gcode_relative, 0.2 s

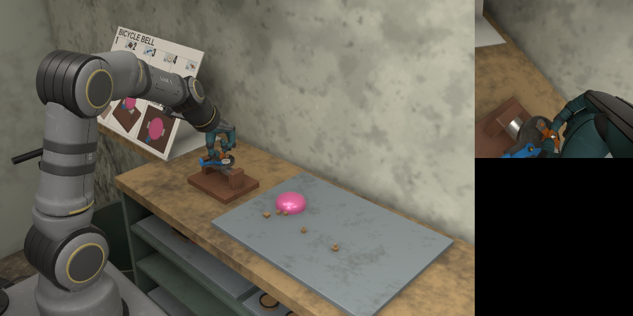R 505 144 82, 0 0 -100, 100 4 0, 4, tips 15 26 90, 16 48 91, 5 37 58. Base. Camera -153 -652 634, 58 66 -48, 74 -68 -3

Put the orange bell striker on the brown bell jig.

G91 G1 X0.0 Y-0.6 Z-4.3 A0.0 B0.0 C0.0 S1.4
